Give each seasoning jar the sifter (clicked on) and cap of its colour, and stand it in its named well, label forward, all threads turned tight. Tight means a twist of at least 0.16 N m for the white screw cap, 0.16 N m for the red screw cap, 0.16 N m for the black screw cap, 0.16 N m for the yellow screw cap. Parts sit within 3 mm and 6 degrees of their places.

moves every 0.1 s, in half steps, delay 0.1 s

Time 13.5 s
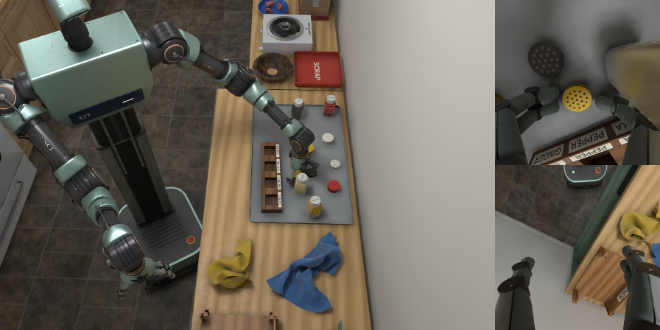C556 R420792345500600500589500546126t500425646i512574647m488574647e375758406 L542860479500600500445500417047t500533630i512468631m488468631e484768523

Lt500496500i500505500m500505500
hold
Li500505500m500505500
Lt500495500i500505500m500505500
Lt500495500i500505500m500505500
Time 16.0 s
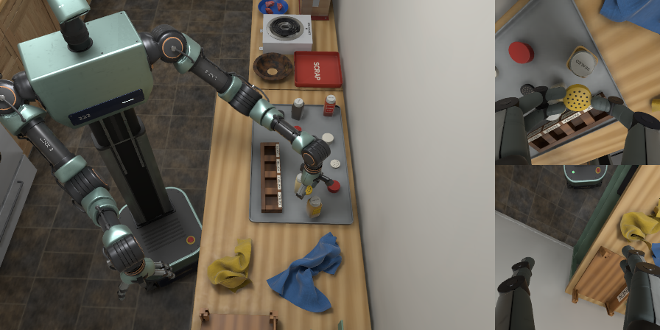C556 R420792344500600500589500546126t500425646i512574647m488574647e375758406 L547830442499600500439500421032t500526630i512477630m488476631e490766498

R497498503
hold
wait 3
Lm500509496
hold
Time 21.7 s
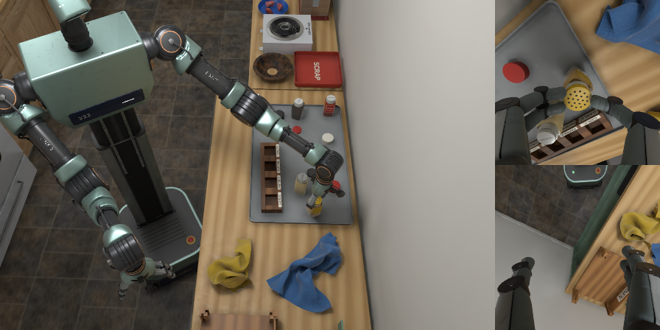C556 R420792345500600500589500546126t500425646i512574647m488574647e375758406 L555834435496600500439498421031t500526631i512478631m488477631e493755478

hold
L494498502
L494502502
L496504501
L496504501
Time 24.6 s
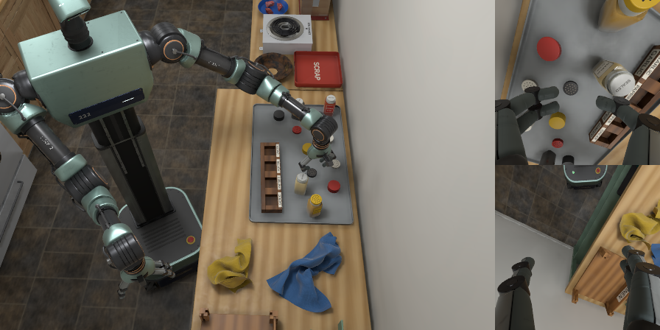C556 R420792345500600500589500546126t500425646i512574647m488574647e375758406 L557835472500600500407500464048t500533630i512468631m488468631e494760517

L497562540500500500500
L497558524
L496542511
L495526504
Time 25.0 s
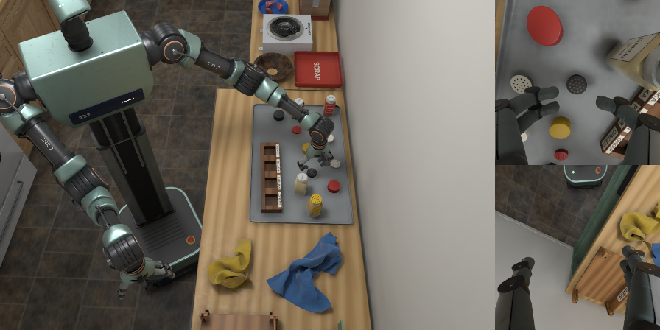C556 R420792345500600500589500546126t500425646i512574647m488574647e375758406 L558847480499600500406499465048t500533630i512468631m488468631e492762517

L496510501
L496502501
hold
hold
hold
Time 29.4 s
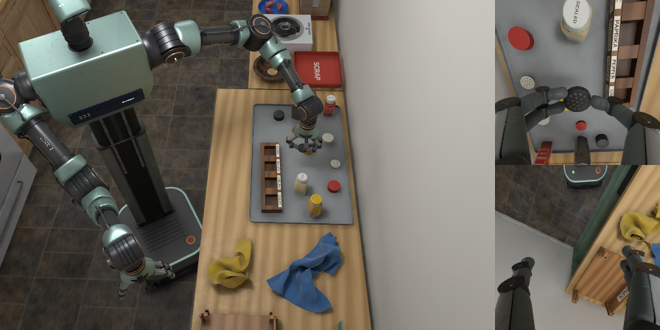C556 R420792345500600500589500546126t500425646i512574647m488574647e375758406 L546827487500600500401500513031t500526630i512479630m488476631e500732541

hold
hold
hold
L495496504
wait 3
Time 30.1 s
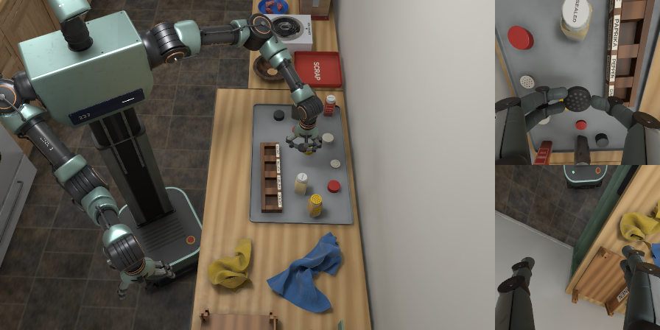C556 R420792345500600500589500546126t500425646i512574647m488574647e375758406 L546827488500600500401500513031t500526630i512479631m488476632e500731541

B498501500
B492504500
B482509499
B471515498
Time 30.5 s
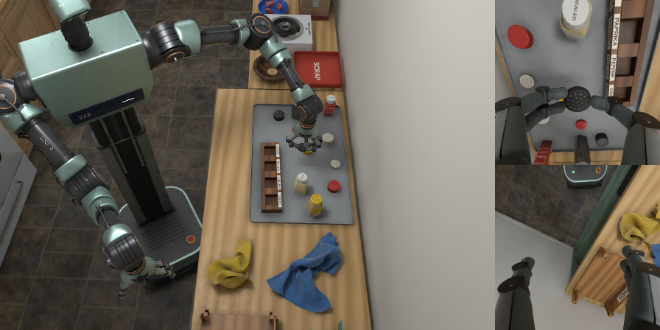C556 R420792346500600500589500546126t500425646i512574647m488574647e375758407 L546827489500600500401500513031t500526630i512479631m488476632e500731543

B461521498
B453525498
B446528498
B442531498
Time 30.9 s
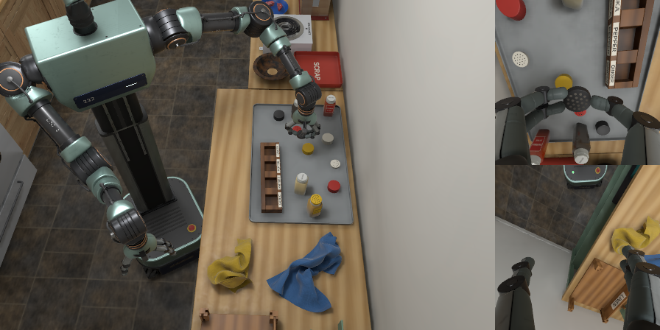C556 R419792365500600500589500546126t500425646i512574647m488574647e375758424 L546827507500600500401500513031t500526630i512479631m488476632e500730558

L496496501 B440532498
B438533497
B438532497
B441531498
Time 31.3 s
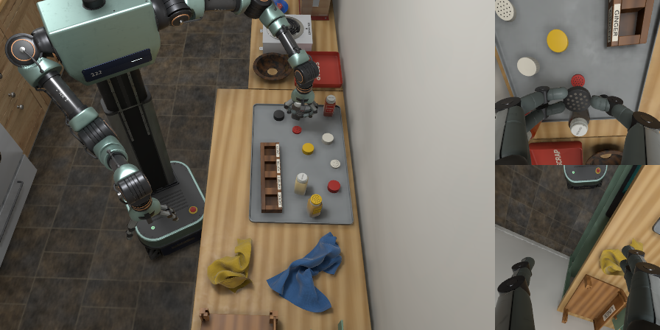C556 R418792393500600500589500545126t500425646i512574647m488574647e374758451 L546827534500600500401500514031t500526630i512479631m488476632e501732585

B446528498
B452526498
B459522498
B470516499
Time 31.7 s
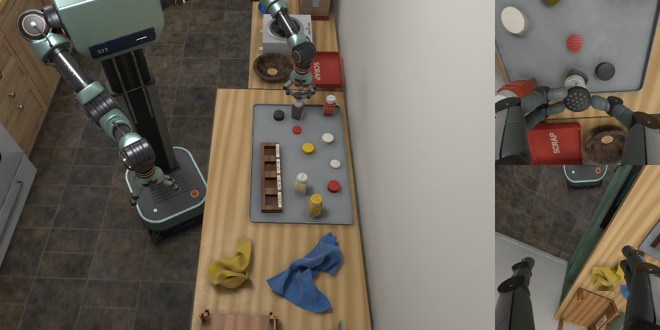C556 R418791419500600500590500545126t500425646i512574647m488574647e374758477 L547827559500600500401500515031t500526630i512479631m488476632e501732611

B479511499
B489506499
hold
hold
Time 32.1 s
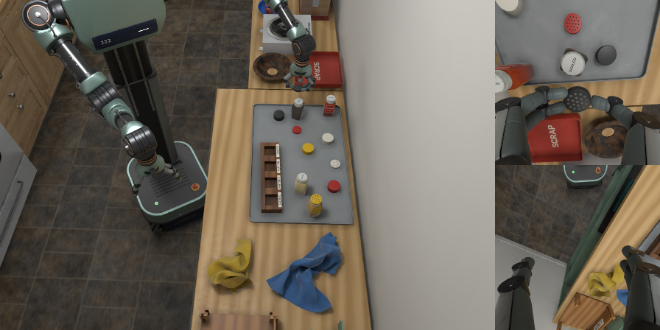C556 R418791427500600500590500544126t500425646i512574647m488574647e374758488 L547827567500600500401500515031t500526630i512479631m488476632e502732621

hold
hold
hold
hold
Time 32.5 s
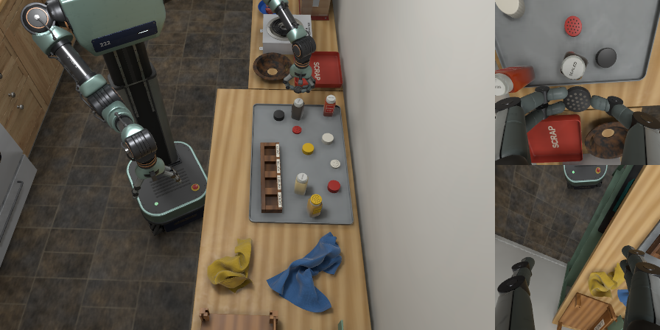C556 R418792425500600500590500544126t500425646i512574647m488574647e374758488 L547827566500600500401500515031t500526630i512479631m488476632e502732621

hold
hold
hold
L499500498500496500500
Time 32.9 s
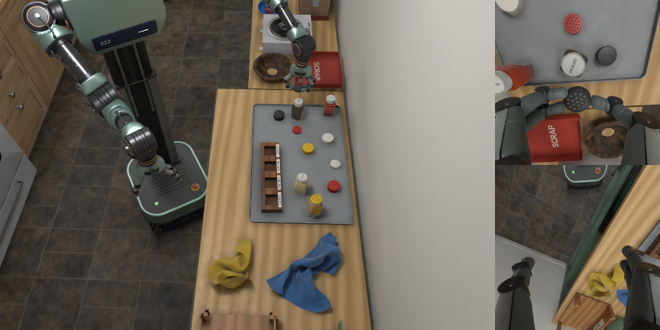C556 R418792426500600500590500544126t500425646i512574647m488574647e374758488 L547827566500600500401500515031t500526630i512479631m488476632e502732621

R497498503 L500506500500490500500
L501508502500490500500
L501506502502492499500
hold
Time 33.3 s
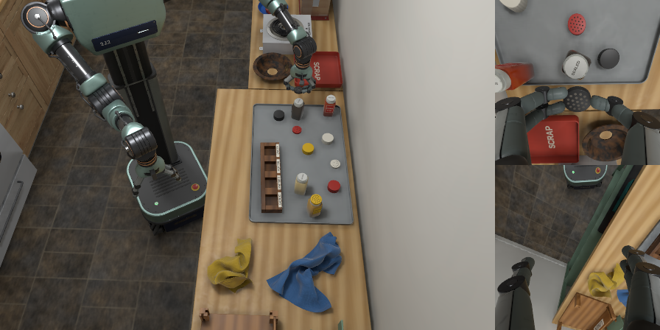C556 R418792426500600500590500544126t500425646i512574647m488574647e374758488 L548829566500600500400500509031t500526630i512479631m488476632e501736621

hold
hold
hold
hold
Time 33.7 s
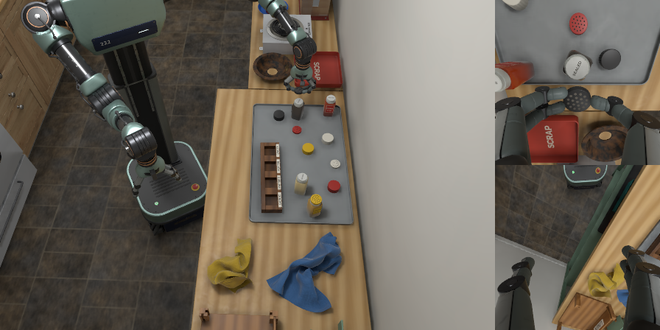C556 R418792426500600500590500544126t500425646i512574647m488574647e374758488 L548829566500600501400500508031t500526630i512479631m488476632e500738620

Lt500489494i500505499m500511495
hold
hold
L496496493507500499500
L495498483513500497500
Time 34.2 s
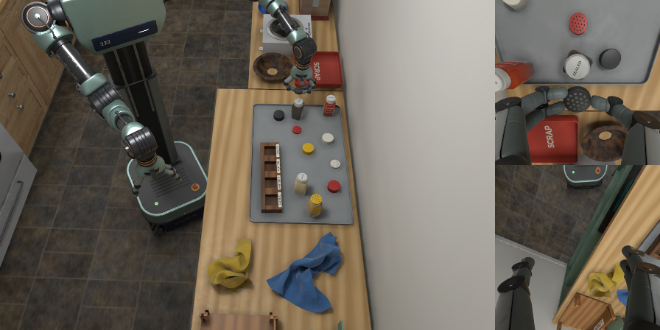C556 R418792426500600500590500544126t500425646i512574647m488574647e374758488 L548829566500600501400500508031t500526630i512479631m488476632e500738620

L493500471511500491500
L492502467501500486500
L492500467497500484500
L492502473497500487500
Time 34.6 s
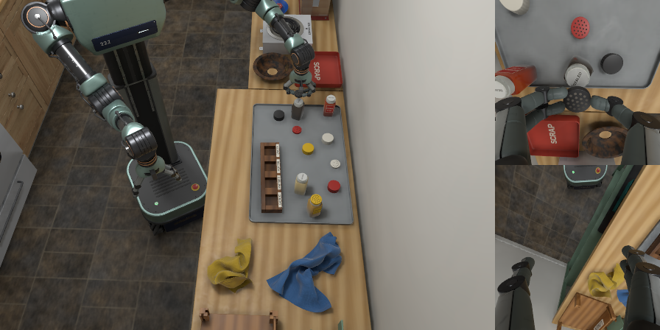C556 R418792426500600500590500544126t500425646i512574647m488574647e374758488 L548830560505600506400505508031t500526630i512479631m488476632e497747617

L494502478498500491500
L495502486498500494500
L496504493
L497506500
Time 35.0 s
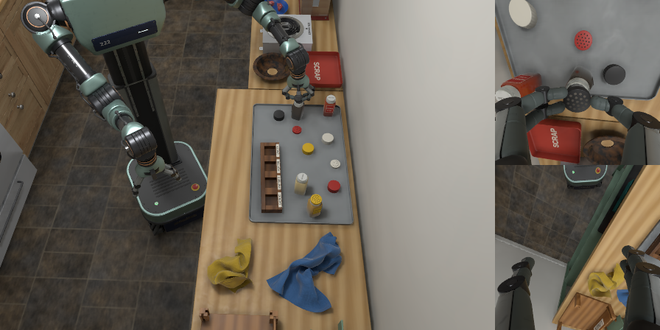C556 R418792426500600500590500544126t500425646i512574647m488574647e374758488 L547831555512599504401512508031t500526630i512479631m488476632e495751616

L497506503
L497504503
L498502501
L500500500
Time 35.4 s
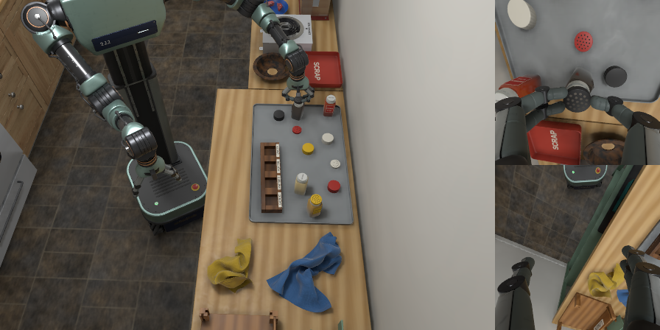C556 R418792426500600500590500544126t500425646i512574647m488574647e374758488 L547833555513599504401512508031t500526630i512479631m488476632e494753615

L502498499501500502500
L500498500501500504500
L501500502502500506500
L501502502502500509500
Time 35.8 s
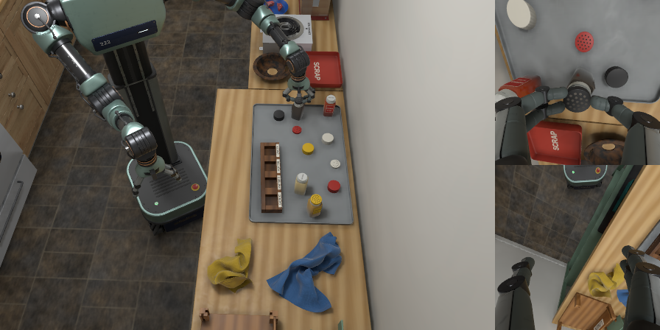C556 R418792426500600500590500544126t500425646i512574647m488574647e374758488 L548833555511599505401511508031t500526630i512479631m488476632e494754614

L498502501502500511500
L497504503503500513500
L497504503503500513500
L497504500504500510500
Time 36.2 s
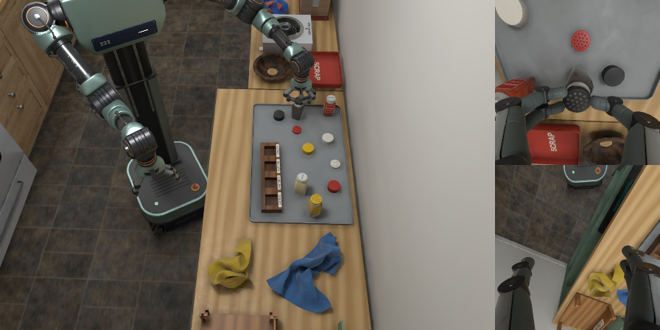C556 R418792426500600500590500544126t500425646i512574647m488574647e374758488 L548834555503600507400503508031t500526630i512479632m488475632e494757609

hold
hold
hold
hold
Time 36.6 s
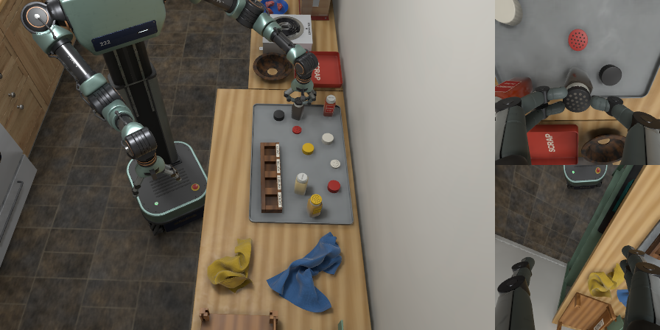C556 R418792426500600500590500544126t500425646i512574647m488574647e374758489 L548835555499600508400498508031t500526630i512479631m488475632e494759606

L496504501t500483491i500511495m500517491
L496508501t500476485i500518491m500523487
L496514501t500475484i500519490m500524486
L496522501t500474484
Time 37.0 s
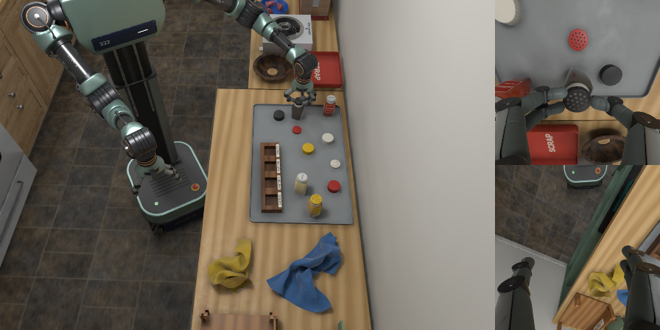C556 R417792426500600500590500544126t500425646i512574647m488574647e374758488 L548835555499600508400498508031t500526630i512479631m488475631e494759606

L496528501
L497532503i500520488m500524488
L497532503
hold
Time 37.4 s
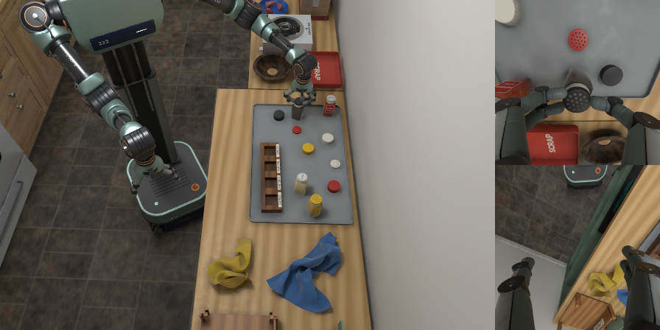C556 R417791427500600500590500544126t500425646i512574647m488574647e374758488 L548835555500600508400499509032t500526629i512479630m488475630e493760604

L497524503
L497516503
L497506503
L496496501
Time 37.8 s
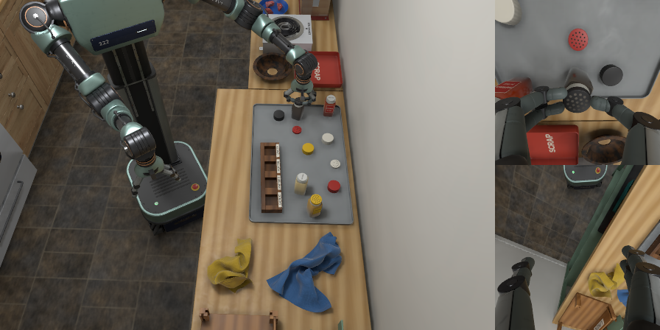C556 R417792426500600500590500544126t500425646i512574647m488574647e374758488 L548835555499600509400498509031t500526629i512479630m488475630e494760604

L496490501
L496486501
L497484503
L495486504
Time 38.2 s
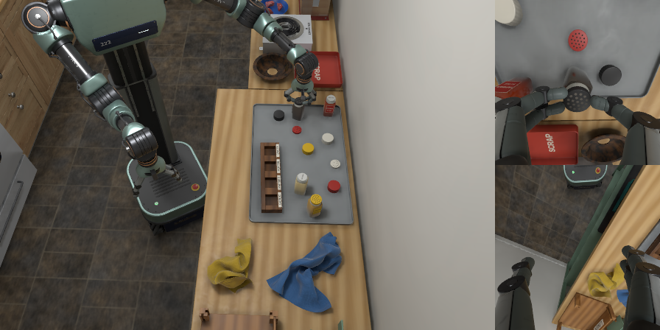C556 R418792426500600500590500544126t500425646i512574647m488574647e374758488 L548834555498600508400498508031t500526631i512479630m488476631e494759606

hold
hold
hold
hold
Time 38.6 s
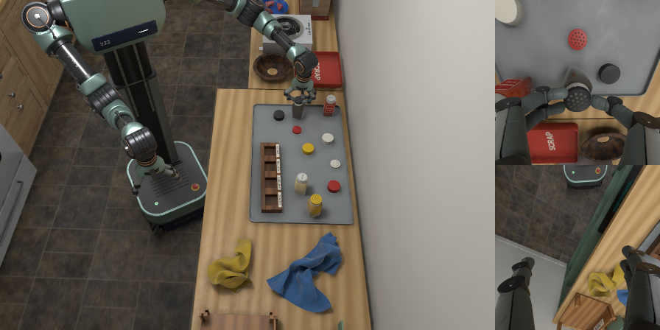C556 R418792426500600500590500544126t500425646i512574647m488574647e374758489 L548833555499600508400498508031t500526631i512480630m488476631e494758607

Lt500474482i500519490m500523489
hold
hold
hold
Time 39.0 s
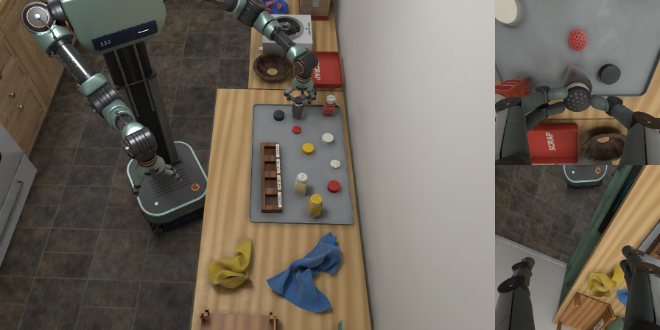C556 R418792426500600500590500544126t500425646i512574647m488574647e374758488 L548833555499600508400498508031t500526631i512480631m488476631e494758607

hold
L497500500
L497504500
L496506501
L497504503
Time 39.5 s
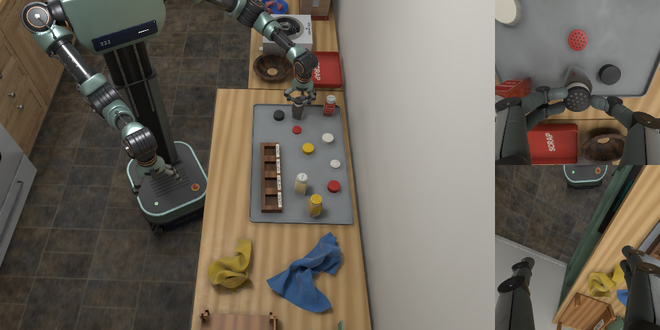C556 R418792426500600500590500544126t500425646i512574647m488574647e374758488 L548834555499600508400498508031t500526631i512480631m488476631e494758606

hold
hold
hold
hold
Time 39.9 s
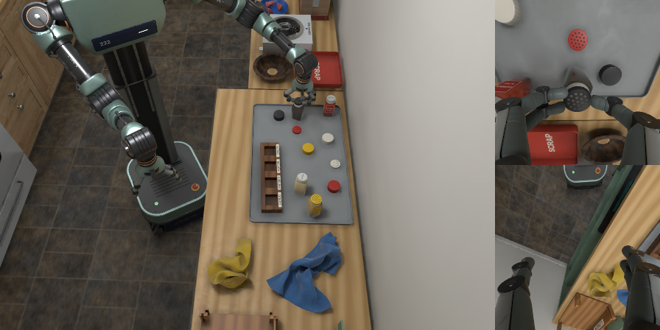C556 R418792426500600500590500544126t500425646i512574647m488574647e374758488 L548835555499600508400498508031t500526631i512480631m488476631e494759606

Lt500485491i500510495m500512495
Lt500500501i500501500m500501500
Lt500502500i500499500m500499500
Lt500503500i500497500m500497500
Lt500504500i500495500m500495500
Lt500507499i500491500m500491500
Lt500506499i500489500m500489503
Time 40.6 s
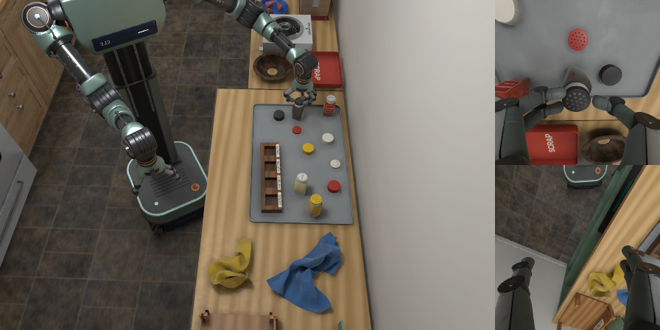C556 R418792426500600500590500544126t500425646i512574647m488574647e374758489 L548835555499600508400498508038t500529631i512476631m488473631e494759606

Li500490500m500495501
L496490501t500501499i500496500m500500499
L497476500
L498454491497502500500i500501500
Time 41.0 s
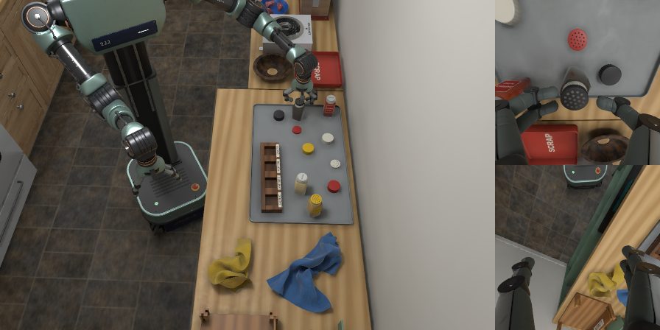C556 R418792426500600500590500544126t500425646i512574647m488574647e374758489 L548834555499600508400498508050t500534630i512467631m488467632e494759606

L496432474496504501500
L495414454494510500500
L494402436492514499500
L495404433490514498500
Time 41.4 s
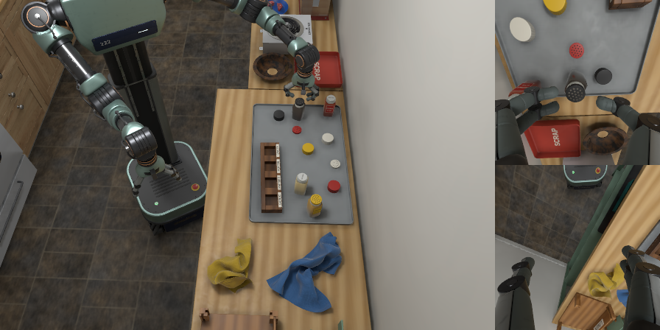C556 R418792426500600500590500544126t500425646i512574647m488574647e374758488 L547820548499600505401499513049t500534629i512467631m488468631e497754607

L494420441492512499500
L496442459494508500500
L495460473497506500500
L497478487
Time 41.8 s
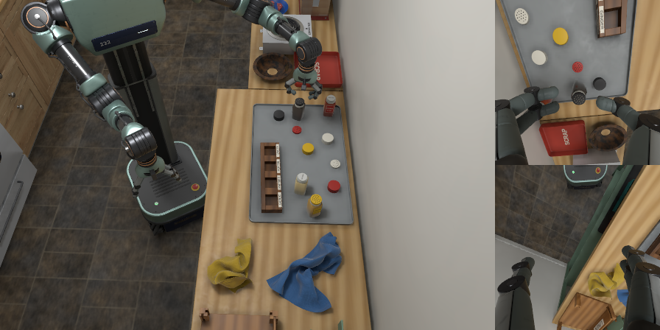C556 R418792426500600500590500544126t500425646i512574647m488574647e374758488 L547805537500600500402500521049t500534629i512467631m488468631e500752602

L496490495
hold
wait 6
R496500501 L497500503
R496508501e500508497 L497508503e499514496
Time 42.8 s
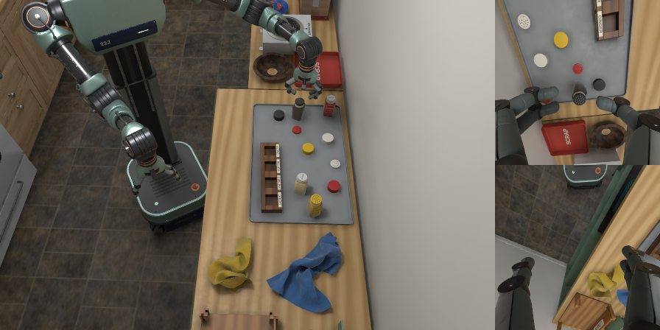C556 R418792426500600500590500544126t500425646i512574647m488574647e374758489 L547804535500600500402500522049t500534629i512467631m488468631e500752600

R497522503e500520497 L496520501e499526496
R498534501e500532497 L496532501e499538496
R498542501e500538497 L497542500e499546496
R497550500e499544498 L498552501e498552494
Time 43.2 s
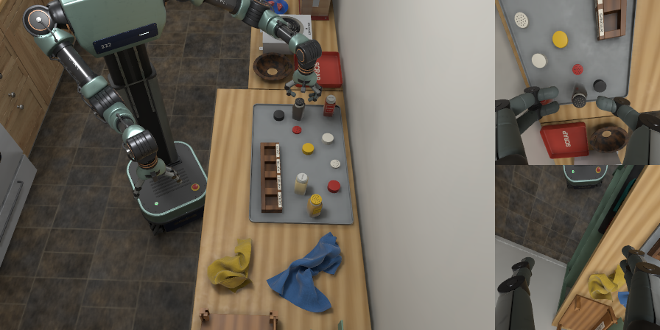C556 R418796426500600500590500544126t500425646i512574647m488574647e374762489 L547808536500600500402500521049t500534629i512467631m488468631e500756600

R496550501e499544498 L498550501e498550494
R496544501e500540497 L497542503e499546496
R497542503e500540497 L496538501e500546497
R497540503e500540497 L496538501e500546497
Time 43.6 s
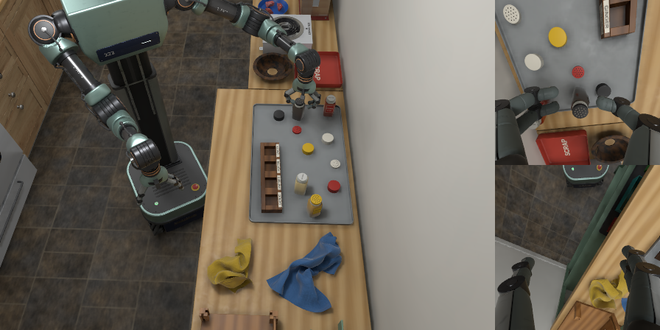C556 R418807426500600500590500544126t500425646i512574647m488574647e374772489 L547819535500600500402500521049t500534629i512467631m488468631e500766600

R497540503e500540497 L496540501e499546496
R496540501e500540497 L498540501e499546496
R496542501e500540497 L498540501e499546496
R496538501e500538497 L498536501e500544497
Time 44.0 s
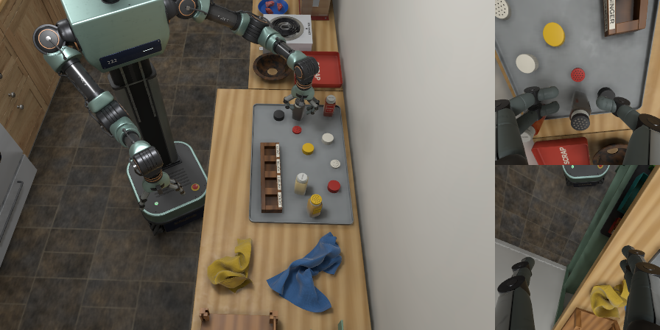C556 R418816426500600500590500544126t500425646i512574647m488574647e374781489 L547828536500600500402500521049t500534629i512467631m488468631e500775600

R498538501e500538497 L496536501e500542497
R498538501e502538496 L496538501e500544497
R497540503e500540497 L496542501e499546496
R497538503e500538497 L497538503e500544497
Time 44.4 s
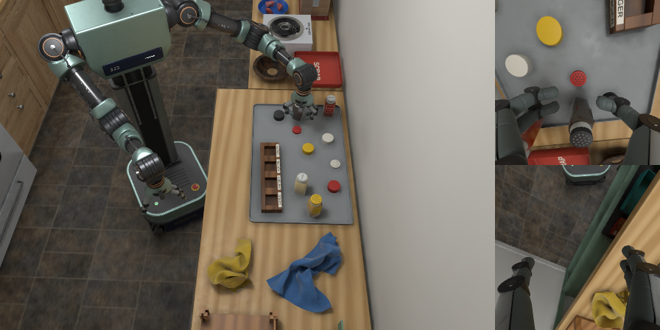C556 R418824426500600500590500544126t500425646i512574647m488574647e374789489 L547836535500600500402500521049t500534629i512467631m488468631e500784600

R497540503e500540497 L497538503e500544497
R497540500e500538497 L498536501e500544497
R497538500e500538497 L497536500e499544496
R496532501e502536496 L497532500e502542499
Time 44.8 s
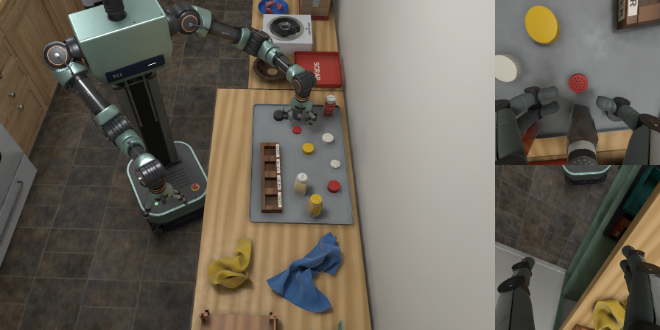C556 R418833426500600500590500544126t500425646i512574647m488574647e374798489 L547845536500600500402500522049t500534629i512467631m488468631e500792600

R497518503e502528496 L496520501e502530499
R498506501e502512496
hold
hold
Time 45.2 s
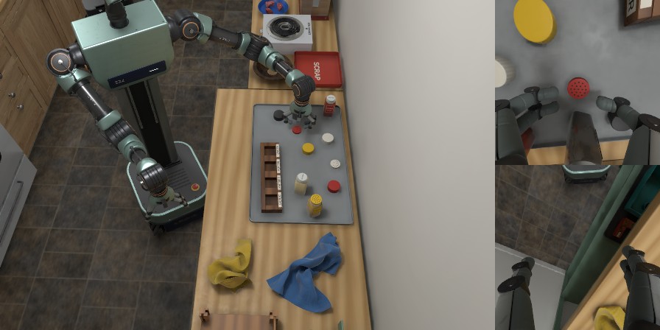C556 R418838426500600500590500544126t500425646i512574647m488574647e374804488 L547850535500600500402500522049t500534629i512467631m488468631e500798600

hold
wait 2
L498498501
hold
hold
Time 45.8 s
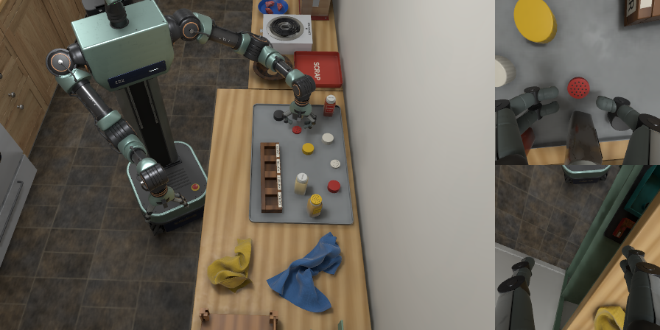C556 R418838426500600500590500544126t500425646i512574647m488574647e374804488 L547850535500600500402500521049t500534629i512467631m488468631e500798600

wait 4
L497506503
L494514502
L493524504
L494528502
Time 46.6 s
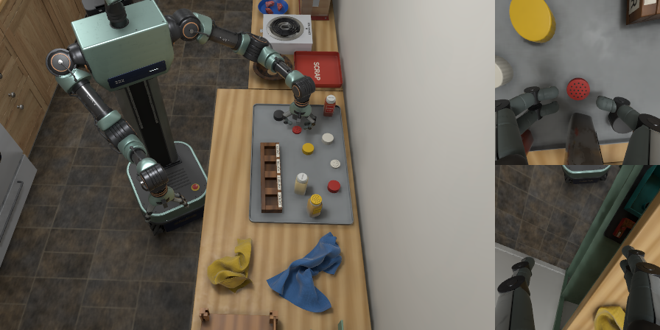C556 R418838426500600500590500544126t500425646i512574647m488574647e374804488 L547852536500600500402500521049t500534629i512467631m488468631e500799600

L497528503
L497526503
L497520503
L496512501499500498500
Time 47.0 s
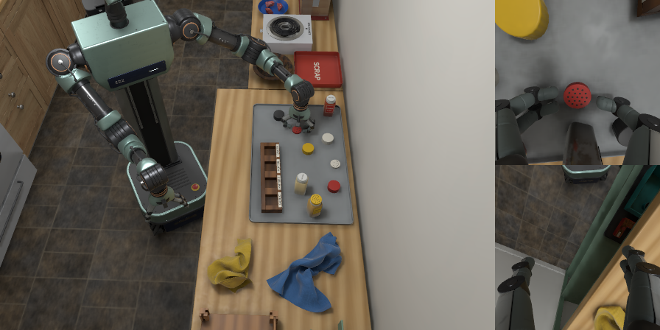C556 R418838426500600500590500544126t500425646i512574647m488574647e374804488 L546858536500600500402500522049t500534629i512467631m488468631e498802600

hold
hold
L498498501
L498498501
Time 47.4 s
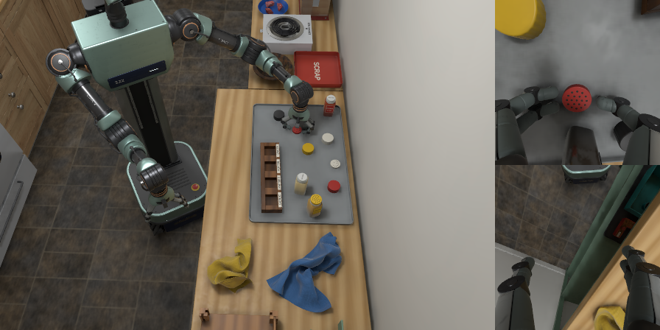C556 R418838426500600500590500544126t500425646i512574647m488574647e374804488 L546860536500600500402500522049t500534629i512467631m488468631e498803600

Lt500496500i500505500m500504500
Lm500505500
Lt500496500
Lt500494500i500505500m500505500
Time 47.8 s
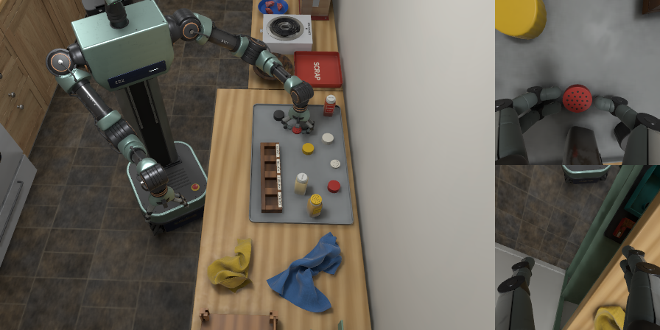C556 R418838426500600500590500544126t500425646i512574647m488574647e374804488 L546860536500600500402500522042t500530629i512471631m488471631e497803600

Lt500494500i500505500m500505500
Li500505500m500505500
Lt500502500i500505500m500501500
Lt500499499i500502499m500503499
L497496503m500503498
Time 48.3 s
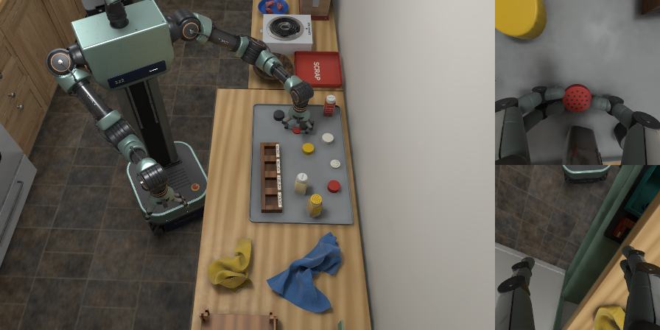C556 R418838426500600500590500544126t500425646i512574647m488574647e374804488 L546860536500600500402501522034t500527630i512476631m488475631e498803600

L497486503t500496499i500502499m500504499
L498472501500498500500t500496499m500503499
L503446503500494500500i500503499
L512424508500488500500t500495498i500504499m500504499
